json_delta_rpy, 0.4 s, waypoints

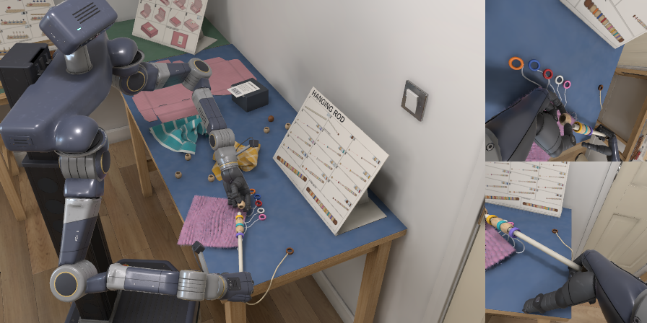R 459 -284 777, -4 43 -90, 97 24 7, 36, tips 60 -13 115, 21 42 62, 5 33 87, -10 37 59, -15 24 69. L 449 -32 843, 7 -99 -10, -40 -12 91, 9, tips 18 -29 106, 18 -63 108, 7 -45 64, -10 -42 57, -22 -41 52. Base. Camera 560 -1169 1953, -7 77 -63, 100 7 -2

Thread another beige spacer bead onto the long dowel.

{"right": {"position": {"x": -0.1, "y": 0.2, "z": 0.0}, "thumb": {"thumb_x": -0.2, "thumb_y": 0.0, "thumb_z": 0.7}, "index": {"index_x": 0.0, "index_y": 0.1, "index_z": -0.4}, "middle": {"middle_x": 0.0, "middle_y": 0.0, "middle_z": 0.7}, "ring": {"ring_x": -0.7, "ring_y": 3.0, "ring_z": -1.9}, "little": {"little_x": 2.2, "little_y": 0.2, "little_z": -1.0}}, "left": {"position": {"x": -1.5, "y": -12.3, "z": 0.2}, "rotation": {"roll": -1.6, "pitch": 1.2, "yaw": 2.0}, "grip": 0.00, "thumb": {"thumb_x": 0.0, "thumb_y": -2.9, "thumb_z": -2.0}, "index": {"index_x": 0.3, "index_y": 4.9, "index_z": -1.8}, "middle": {"middle_x": 0.0, "middle_y": -0.1, "middle_z": 0.0}, "ring": {"ring_x": -0.1, "ring_y": -0.2, "ring_z": -0.4}, "little": {"little_x": 0.3, "little_y": -0.1, "little_z": 0.2}}, "base": {"forward": 0.1, "left": 0.0, "turn_left": 0.0}}
